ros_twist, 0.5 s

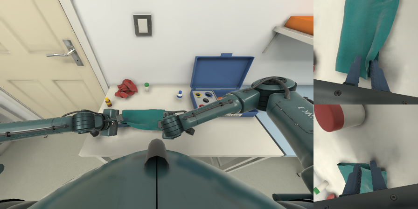R 394 -50 24, 54 -1 -84, -84 5 -54, 19. L 405 164 25, 50 -38 -78, -83 4 -56, 20. Base. Head 0 48. Camera 108 0 490, 67 0 -74, 0 -100 0

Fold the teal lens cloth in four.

right_twist: {linear: {x: -0.024, y: 0.001, z: 0.041}, angular: {x: 0.00, y: 0.00, z: 0.00}}
right_gripper: {position: 0.020}
left_twist: {linear: {x: -0.022, y: 0.017, z: 0.040}, angular: {x: 0.00, y: 0.00, z: 0.00}}
left_gripper: {position: 0.020}
cmd_vel: {linear: {x: 0.000, y: 0.000}, angular: {z: 0.000}}
head: {pan: 0.00, tilt: 0.00}
